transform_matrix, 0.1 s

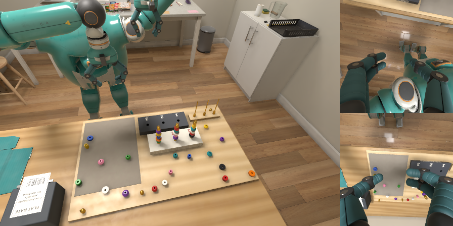R 431 82 223, 0 0 -100, 0 100 0, 46, tips 0 -36 135, 12 27 131, -12 27 131. L 254 271 323, 0 0 -100, 0 -100 0, 52, tips 0 38 146, 12 -31 147, -12 -31 147. Base. Camera 975 115 622, -63 25 -74, 32 95 5
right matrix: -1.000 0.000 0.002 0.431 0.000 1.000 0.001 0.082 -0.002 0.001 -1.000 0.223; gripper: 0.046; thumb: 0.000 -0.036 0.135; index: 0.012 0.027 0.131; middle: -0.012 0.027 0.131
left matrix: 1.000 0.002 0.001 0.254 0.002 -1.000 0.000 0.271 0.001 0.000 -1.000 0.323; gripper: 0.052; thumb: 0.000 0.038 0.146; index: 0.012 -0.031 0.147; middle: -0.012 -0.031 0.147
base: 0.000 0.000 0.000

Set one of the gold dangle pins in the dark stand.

right matrix: -1.000 0.000 0.001 0.431 0.000 1.000 0.000 0.082 -0.001 0.000 -1.000 0.223; gripper: 0.036; thumb: 0.000 -0.027 0.130; index: 0.012 0.026 0.130; middle: -0.012 0.026 0.130
left matrix: 1.000 0.002 0.001 0.255 0.002 -1.000 -0.001 0.271 0.001 0.001 -1.000 0.323; gripper: 0.046; thumb: 0.000 0.032 0.145; index: 0.012 -0.025 0.145; middle: -0.012 -0.025 0.145
base: 0.013 0.026 -0.006
